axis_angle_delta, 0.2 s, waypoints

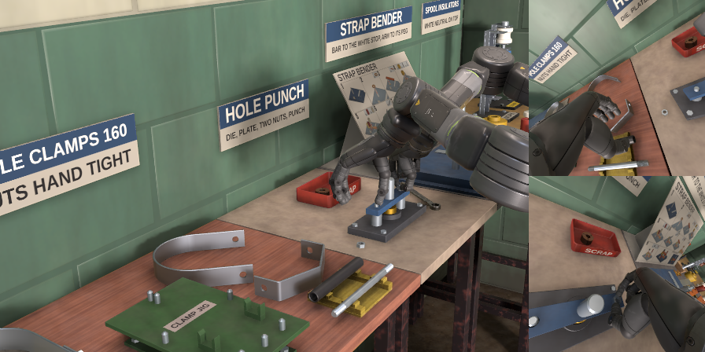R 519 -110 60, 1 0 -100, 60 -80 1, 5, tips 17 33 106, 19 60 108, 6 45 63, -10 43 56, -22 41 51. L 536 190 152, 0 0 -100, -100 0 0, 47, tips 15 -15 124, 21 -78 126, 4 -78 125, -13 -78 121, -28 -80 109. Base. Camera 247 1334 606, 37 -87 -33, -92 -38 -4

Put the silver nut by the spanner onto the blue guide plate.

right position: -0.1 0.2 0.1; rotation: 0.01 0.02 -1.00 23.0; gripper: 0.0; thumb: 0.0 0.6 -0.3; index: 0.1 -0.9 -0.5; middle: 0.0 0.0 0.0; ring: 0.0 0.0 0.0; little: 0.1 -0.1 0.1
left position: 0.0 0.1 0.0; gripper: 4.7; thumb: 0.0 0.0 0.0; index: 0.0 0.0 0.0; middle: 0.0 0.0 0.0; ring: 0.0 0.0 0.0; little: 0.0 0.0 0.0
base: 0.0 0.0 0.0
